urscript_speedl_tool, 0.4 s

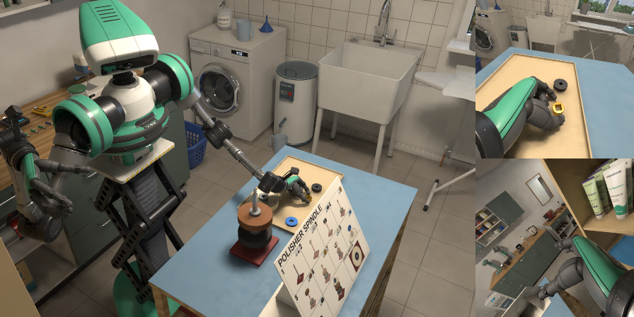R -359 558 684, 95 32 -3, -4 3 -100, 96, tips 15 -12 123, 21 106 124, 4 106 125, -13 107 122, -28 104 102. L 255 1054 1214, 67 73 -14, -20 0 -98, 23, tips 15 -20 125, 15 -74 125, 6 -43 75, -10 -40 66, -22 -39 59. Base. Camera 1076, -1 58 81, 100 2 0

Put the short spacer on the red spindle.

speedl(in_tool([0.000, 0.000, 0.000, 0.00, 0.00, 0.00]), a=5) # right
rq_move(0) # right
set_thumb([0.000, 0.000, 0.000]) # right
set_index([0.000, 0.000, 0.000]) # right
set_middle([0.000, 0.000, 0.000]) # right
set_ring([0.000, 0.000, 0.000]) # right
set_little([0.000, 0.000, 0.000]) # right
speedl(in_tool([-0.007, 0.001, 0.009, 0.00, 0.00, 0.00]), a=5) # left
rq_move(192) # left
set_thumb([0.000, 0.000, 0.000]) # left
set_index([0.000, 0.000, 0.000]) # left
set_middle([0.000, 0.000, 0.000]) # left
set_ring([0.000, 0.000, 0.000]) # left
set_little([0.000, 0.000, 0.000]) # left
set_base([0.000, 0.000, 0.000])
